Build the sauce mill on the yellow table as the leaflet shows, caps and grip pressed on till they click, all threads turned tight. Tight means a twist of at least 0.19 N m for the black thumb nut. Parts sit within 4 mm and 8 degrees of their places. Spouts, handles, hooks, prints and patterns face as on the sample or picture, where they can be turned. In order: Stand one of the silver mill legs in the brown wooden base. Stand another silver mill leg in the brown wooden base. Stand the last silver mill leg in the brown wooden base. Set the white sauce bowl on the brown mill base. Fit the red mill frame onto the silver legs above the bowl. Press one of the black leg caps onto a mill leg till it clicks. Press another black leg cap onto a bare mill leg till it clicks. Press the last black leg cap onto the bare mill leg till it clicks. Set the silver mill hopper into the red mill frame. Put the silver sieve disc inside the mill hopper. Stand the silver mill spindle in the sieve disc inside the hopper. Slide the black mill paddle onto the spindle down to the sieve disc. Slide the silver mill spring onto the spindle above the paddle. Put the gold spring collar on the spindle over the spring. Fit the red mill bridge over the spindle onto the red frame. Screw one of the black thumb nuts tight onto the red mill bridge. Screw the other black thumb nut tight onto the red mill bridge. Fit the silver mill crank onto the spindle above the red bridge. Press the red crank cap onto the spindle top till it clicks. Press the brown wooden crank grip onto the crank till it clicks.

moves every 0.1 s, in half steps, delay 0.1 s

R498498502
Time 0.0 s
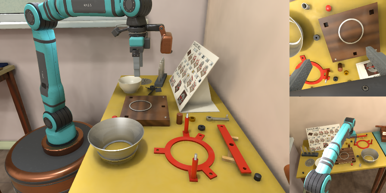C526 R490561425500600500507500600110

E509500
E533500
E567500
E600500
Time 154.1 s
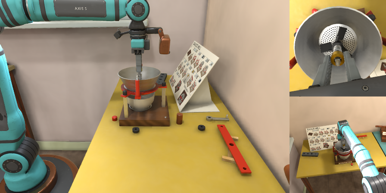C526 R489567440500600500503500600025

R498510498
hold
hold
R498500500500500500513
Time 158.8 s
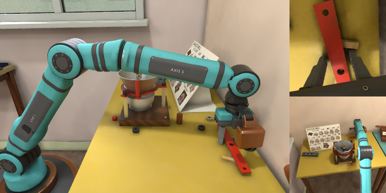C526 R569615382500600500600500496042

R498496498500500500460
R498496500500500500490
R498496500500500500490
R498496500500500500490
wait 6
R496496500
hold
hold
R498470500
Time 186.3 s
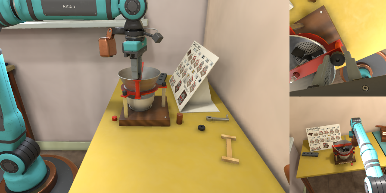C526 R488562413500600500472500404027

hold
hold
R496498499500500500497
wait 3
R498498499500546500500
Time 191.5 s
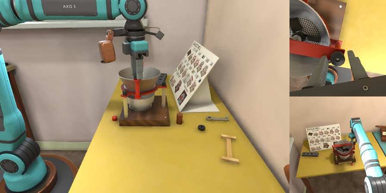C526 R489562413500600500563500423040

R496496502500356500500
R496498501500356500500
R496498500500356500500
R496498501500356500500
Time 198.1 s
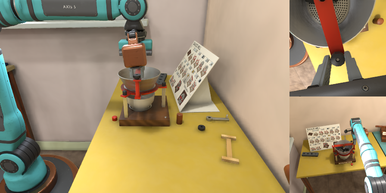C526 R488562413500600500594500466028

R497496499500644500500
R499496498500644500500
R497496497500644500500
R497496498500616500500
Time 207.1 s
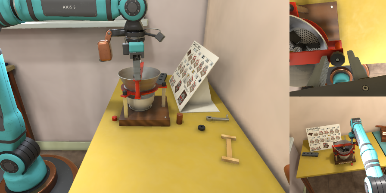C526 R488563413500600500511500401039

R498498500500400500500
R498496500500374500500
R497496501500364500500
R497496501500360500500
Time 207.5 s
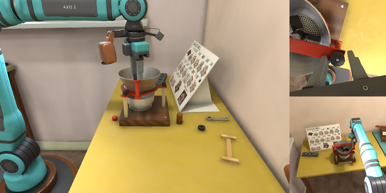C526 R488563413500600501559501420039

R496498502499360499500
R496498501499360498500
R494498501499358498500
R496496501500358500500
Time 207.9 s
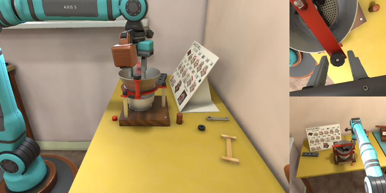C526 R488563413500600500599500485039

R496496500500358500500
R496496499500360500500
R496498499501380498494
R496498500501420498500
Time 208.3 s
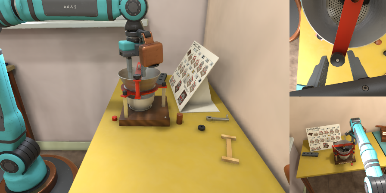C526 R488563413499600500581501559039

hold
R497498500500486500494
hold
R497498500500500500494
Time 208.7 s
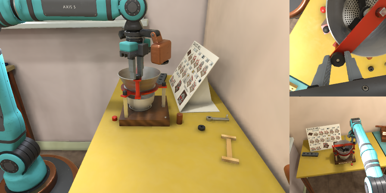C526 R488563413500600500563500578028

hold
hold
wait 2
R497498500500546500500
R499498498500586500500
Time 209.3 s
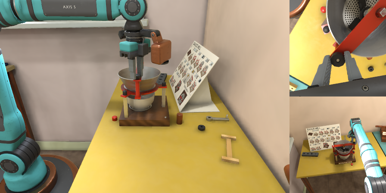C526 R488563413500600500567500575027

R499498499500588500500
hold
hold
hold
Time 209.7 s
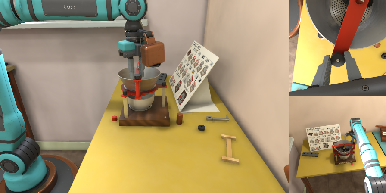C526 R488563413500600500589500545027

hold
hold
R498498499500546500500
R498498499500588500500
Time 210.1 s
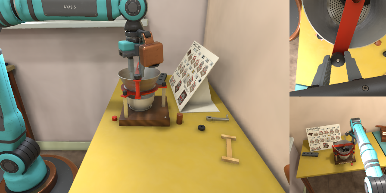C526 R488563413500600500590500543027

R498498499500588500500
R498498499500556500500
hold
hold
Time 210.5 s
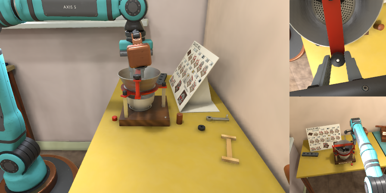C526 R488563413500600500600500504027

hold
hold
R498498498500546500500
R498498498500588500500
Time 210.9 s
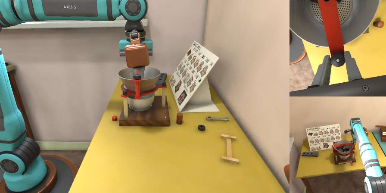C526 R488563413500600500600500501027

R498498498500588500500
R498498498500556500500
hold
hold
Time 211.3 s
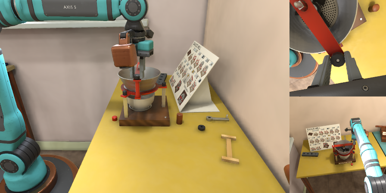C526 R488563413500600500592500461027

hold
hold
R497498497500546500500
R497498497500588500500
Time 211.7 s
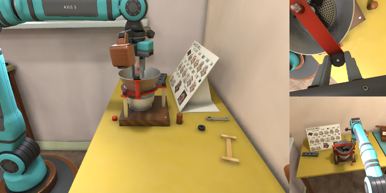C526 R488563413500600500591500459027

R496498497500588500500
R496498498500556500500
hold
hold
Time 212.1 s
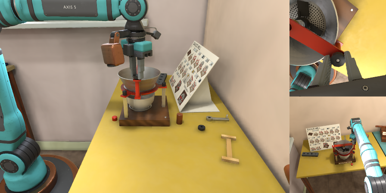C526 R488563413500600500567500425027

hold
hold
R497498497500546500500
R497498497500588500500
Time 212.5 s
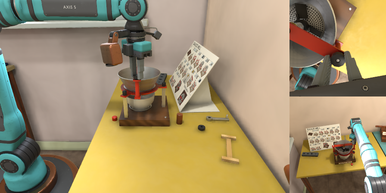C526 R488563413500600500565500424027

R497498498500588500500
R497498498500558500500
hold
hold
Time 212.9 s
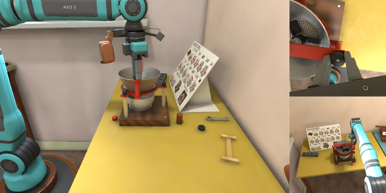C526 R488563413500600500528500404027

hold
hold
R498498499500500500512
hold
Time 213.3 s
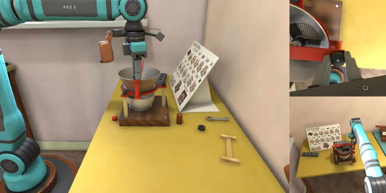C526 R488563413500600500527500404036

hold
hold
R496496499500480500500
R496496501500440500500
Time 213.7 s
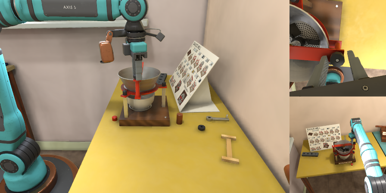C526 R488563413500600500529500404039

R496496501500400500500
R497498501501374498500
R497498501501364498500
R497498500500360500500
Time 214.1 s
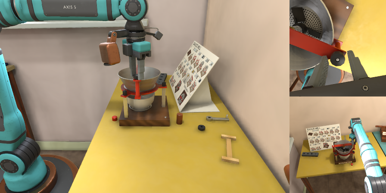C526 R488563413500600501572501431039

R496496501499358498500
R496496502499358498500
R496496501499358498500
R496498500500360500500
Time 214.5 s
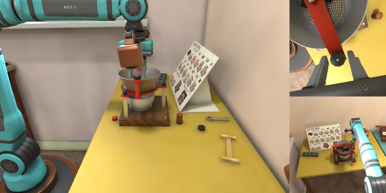C526 R488563413500600500599500512039

R496498500500360500500
R496498499500360500500
R496498500501378498494
R496498499501420498500
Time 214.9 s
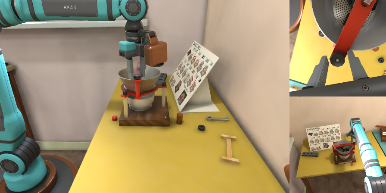C526 R488563413499600500569501572037

R496498498500460500494
R497496499500486500500
R497496499500496500494
hold
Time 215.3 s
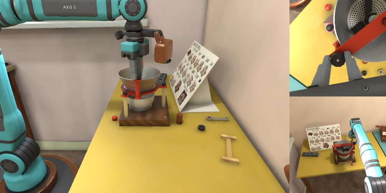C526 R488563413499600500549501587027

hold
hold
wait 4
R498496501500546500500
R498496501500588500500
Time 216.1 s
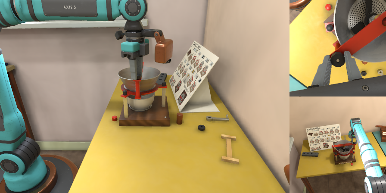C526 R488563413499600500552500585027

R498496501500588500500
R497496500500556500500
hold
R497496500500508500504
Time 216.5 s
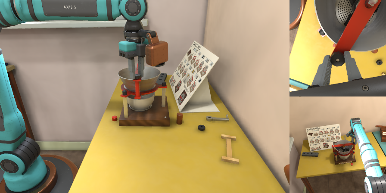C526 R488563413499600500580501559026

hold
hold
hold
hold
R498496499500546500500
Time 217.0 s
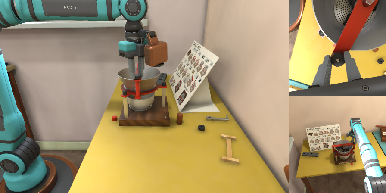C526 R488563413499600500581501558026

R498496499500588500500
R498496499500588500500
R498496499500558500504
hold
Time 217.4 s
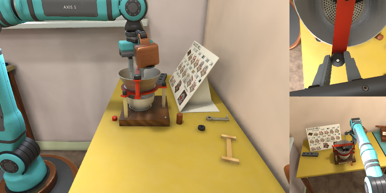C526 R488563413499600501597501522025

hold
hold
hold
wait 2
R498496500498504500514
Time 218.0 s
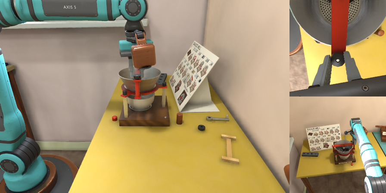C526 R488563413499600501598501520025

hold
hold
hold
hold
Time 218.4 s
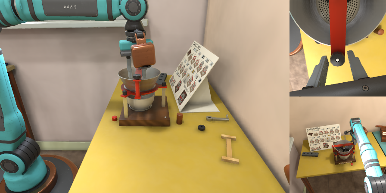C526 R488563413499600500598501519039

hold
R502474498500494498500
R513452496500486498500
R540444492500462500500
R566456488500440500500
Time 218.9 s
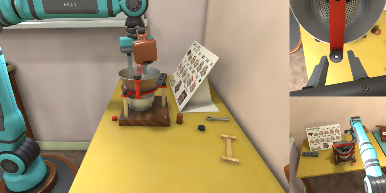C526 R490557413500600500597500526039

R589474485502422501500
R598490483502412501504
R603510482500408500500
R603532482500408500500
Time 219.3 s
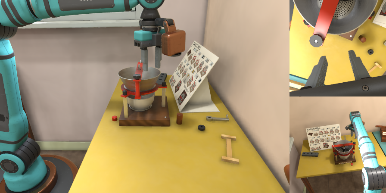C526 R506555410499600500575500566043

R604556482500408500500
R603576481502408499500
R603596481501408497500
R603612482501408497500
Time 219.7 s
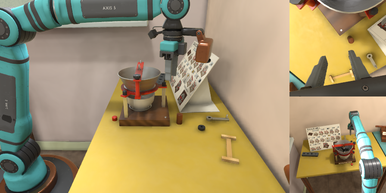C526 R525568407499600500527500596043

R602624483499410498500
R599632483500412500500
R593634485500416500500
R585630486500422498500
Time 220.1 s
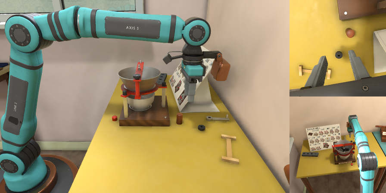C526 R541590405499600500478500598043

R569608487500436498500
R553584490501452498500
R530550494501470498500
hold
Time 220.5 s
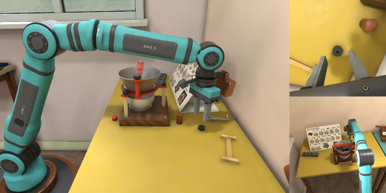C526 R550603403500600500454500589043

R503506499
hold
hold
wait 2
R499522502500502500500
